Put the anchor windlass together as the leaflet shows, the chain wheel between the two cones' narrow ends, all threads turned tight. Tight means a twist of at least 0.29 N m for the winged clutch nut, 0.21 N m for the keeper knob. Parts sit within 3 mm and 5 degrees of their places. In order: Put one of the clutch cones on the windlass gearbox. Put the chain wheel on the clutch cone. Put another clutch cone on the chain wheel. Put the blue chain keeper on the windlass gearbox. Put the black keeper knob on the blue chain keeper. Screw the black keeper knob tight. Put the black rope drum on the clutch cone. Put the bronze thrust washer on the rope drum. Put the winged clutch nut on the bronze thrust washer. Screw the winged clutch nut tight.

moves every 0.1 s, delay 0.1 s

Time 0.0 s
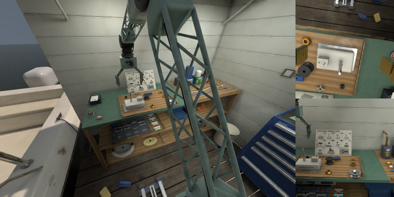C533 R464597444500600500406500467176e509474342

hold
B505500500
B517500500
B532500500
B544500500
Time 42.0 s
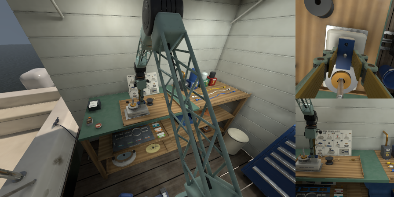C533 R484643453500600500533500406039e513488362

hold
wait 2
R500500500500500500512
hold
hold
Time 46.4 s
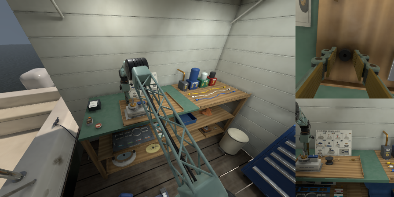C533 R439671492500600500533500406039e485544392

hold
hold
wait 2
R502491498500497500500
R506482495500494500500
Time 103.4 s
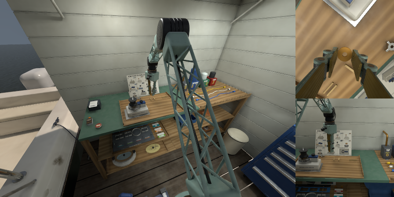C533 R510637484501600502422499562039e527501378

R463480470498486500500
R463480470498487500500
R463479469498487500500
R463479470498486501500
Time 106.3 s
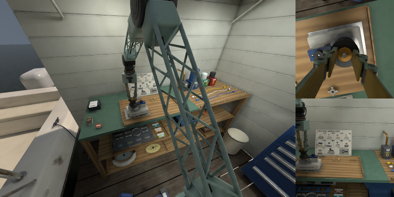C533 R464627446500600500400500501045e505483352

hold
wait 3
R500489501500497500517
R500478503500493500500
R502474512500489500500
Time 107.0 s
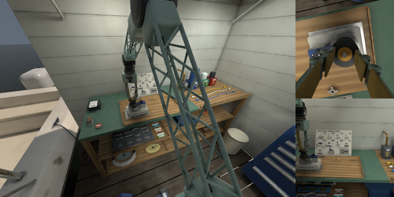C533 R465626446500600500400500500052e505482352

R503480523500486500500
R504494537499484500500
R504507545500483500500
R505521549500484500500
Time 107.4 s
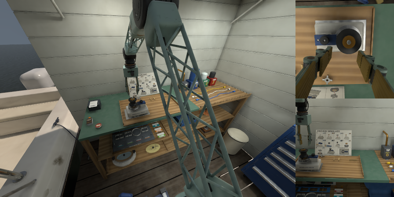C533 R466617455500600500402500480069e506485356

R506526547501484500500
R505530546501484500500
R504533544502484500500
R505535543502484500500
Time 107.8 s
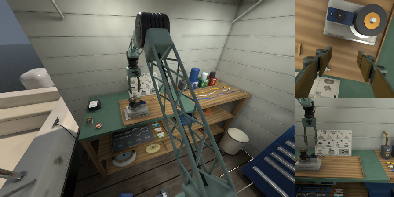C533 R468627475500600498410499456069e505502373

R505534543502484501500
R504535543503484501500
R505535543503484500500
R505534542503484500500
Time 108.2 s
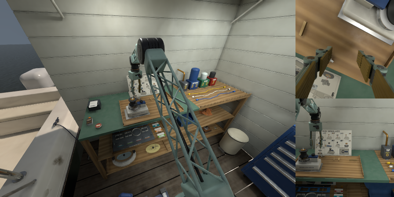C533 R470641494500600498424499436069e504523388

R505532540502484501500
R503525531502484501500
R502518522502485500500
R501509511503490500500
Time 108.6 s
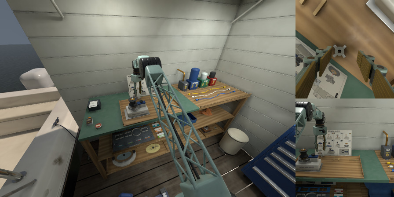C533 R472654510500600498441498419069e504547400

hold
hold
R499500501
hold
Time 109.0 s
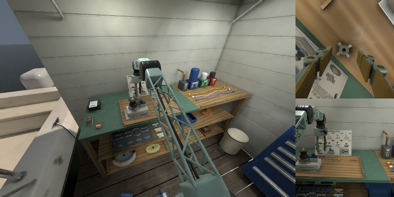C533 R472656513500600500449500414069e504549402

R500502500500501500500
R501510501500502500500
R501521502500503500500
R500527502500503500500
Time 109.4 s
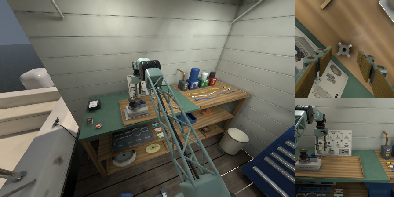C533 R472658513500600500448500415069e504550402

R500526501
R500520500
R500515500
R500507500
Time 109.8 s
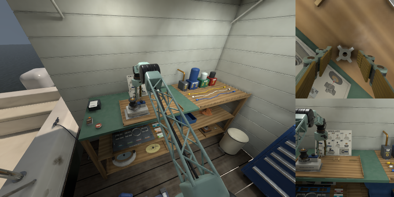C533 R472669513500600500445500416069e504556403

hold
hold
R500499500500500500463
hold
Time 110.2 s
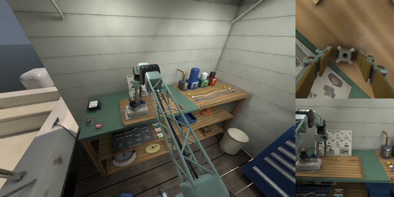C533 R472671513500600500445500416069e504556404

hold
hold
hold
hold
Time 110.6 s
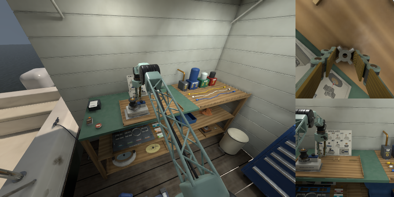C533 R472671513500600500445500416046e504556404

hold
hold
R499489497500498500500
R499476493500494500500
R498463482500484500500
